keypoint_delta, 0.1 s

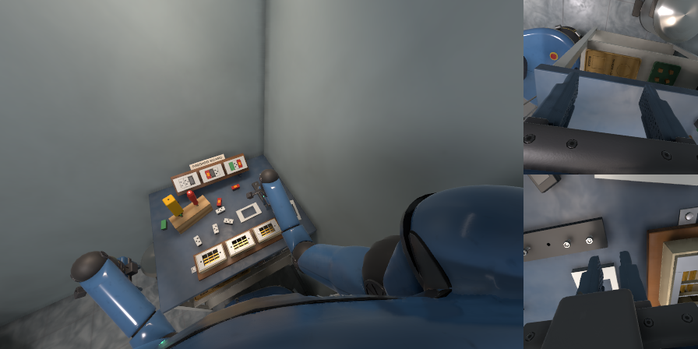R 29 787 438, 0 100 -1, 48 -1 -88, 23. L -472 757 108, 0 100 0, -44 0 90, 72. Base. Camera 851, 0 78 63, 100 0 0

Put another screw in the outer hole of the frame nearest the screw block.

R506505523501501502501501502 L500500500500500500500500500 B500500500
